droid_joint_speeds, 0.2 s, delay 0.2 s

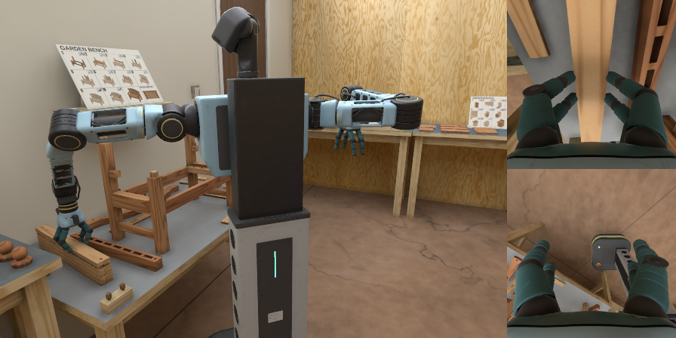R joints 90 130 -79 134 -82 98 5, 218 -468 361, 0 0 -100, -100 0 0, 112, tips 19 -66 131, 19 66 131, -19 66 131, -19 -66 131. L joints 14 93 -62 81 -75 43 -70, 280 604 88, 0 0 -100, 61 -80 0, 38, tips 19 26 130, 19 -28 131, -19 -28 131, -19 26 130. Torso joints 662. Base. Camera -908 274 648, 92 -27 -27, -29 -96 -3

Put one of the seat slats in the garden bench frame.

[0.00, 0.00, 0.00, 0.00, 0.00, 0.00, 0.00, 0.00, 0.000, 0.000, 0.000, 0.000, 0.000, 0.000, 0.000, 0.000, 0.000, 0.000, 0.000, 0.000, 0.20, 0.16, 0.55, -0.02, -0.12, 1.02, -0.33, 0.79, 0.000, 0.000, 0.000, 0.000, 0.000, 0.000, 0.000, 0.000, 0.000, 0.000, 0.000, 0.000, 0.000, 0.000, 0.000, 0.00]
